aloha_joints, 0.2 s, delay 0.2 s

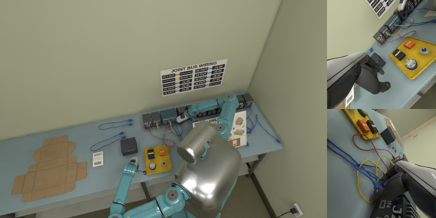R joints 82 80 -108 110 77 -22 -21, 434 -360 58, 18 -14 -97, 64 77 1, 4, tips 15 33 124, 16 59 125, 7 45 63. L joints 83 63 -86 127 69 -53 21, 420 175 171, 0 0 -100, -68 73 0, 15, tips 15 -26 124, 15 -68 125, 6 -43 74. Torso joints 354. Base. Camera -127 472 1492, 42 -47 -78, -79 -61 -5
[1.451, 1.108, -1.502, 2.218, 1.201, -0.916, 0.371, 0.16, 0.015, -0.026, 0.124, 0.015, -0.068, 0.125, 0.006, -0.043, 0.074, 1.437, 1.405, -1.890, 1.920, 1.337, -0.389, -0.373, 0.04, 0.015, 0.033, 0.124, 0.016, 0.059, 0.125, 0.007, 0.045, 0.063, 0.354, 0.000, 0.000, 0.000]

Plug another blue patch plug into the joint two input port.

[1.451, 1.108, -1.502, 2.218, 1.202, -0.916, 0.370, 0.15, 0.016, -0.025, 0.124, 0.016, -0.067, 0.125, 0.006, -0.043, 0.074, 1.407, 1.443, -1.903, 1.880, 1.454, -0.306, -0.547, 0.00, 0.016, 0.052, 0.118, 0.019, 0.041, 0.119, 0.007, 0.045, 0.063, 0.354, 0.000, 0.000, 0.000]
